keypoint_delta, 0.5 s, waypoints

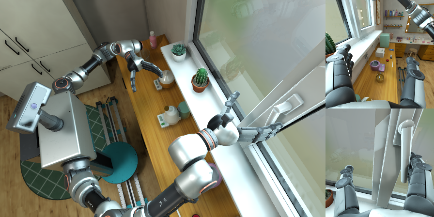R 234 498 206, 87 2 49, 49 -18 -85, 126, tips 0 -76 145, 23 72 147, 0 72 147, -23 73 146. L -119 737 480, 53 7 -84, -84 9 -53, 126, tips 0 76 145, 23 -74 147, 0 -74 147, -23 -74 147. Base. Camera 1322, -5 91 41, 100 6 0

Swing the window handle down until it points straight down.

R492498522487461501493523528t500500500i500501500m500482505r500459508 L502500499501501501501501501
